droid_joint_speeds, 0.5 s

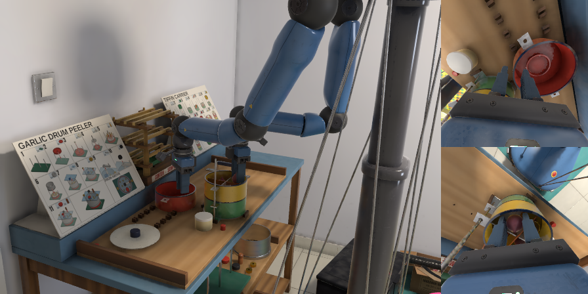R joints -25 -6 103 0 -97 -20, 367 -80 917, 0 0 -100, -71 70 0, 34. L joints -22 23 61 0 -83 -106, 530 34 887, 0 0 -100, 78 -62 0, 30. Torso joints 834. Base. Camera -168 1253 1480, 40 -87 -30, -91 -42 3

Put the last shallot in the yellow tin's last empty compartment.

[0.00, 0.00, -0.15, 0.00, 0.15, 0.00, 1.00, 0.00, 0.00, 0.00, 0.00, 0.00, 0.00, 0.68, 0.000, 0.000, 0.000, 0.000]
